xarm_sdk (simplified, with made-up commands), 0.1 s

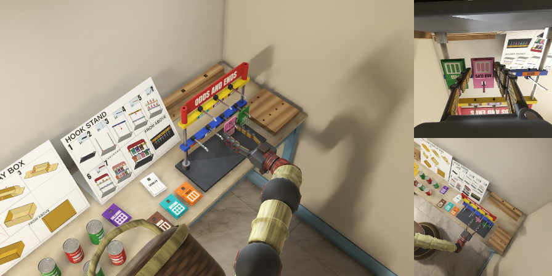R 672 -432 113, 97 22 1, -22 97 0, 61. Base. Camera -220 281 1481, 53 -35 -78, -54 -84 1
arm.set_servo_cartesian([672.4, -432.4, 113.3, -20.1, 89.4, -7.1])
arm.set_gripper_position(390)
base.move(0.0, 0.0, 0.0)

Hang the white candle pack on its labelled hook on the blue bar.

arm.set_servo_cartesian([672.0, -432.3, 113.2, -23.3, 89.3, -10.3])
base.move(-0.1, 0.2, 0.0)
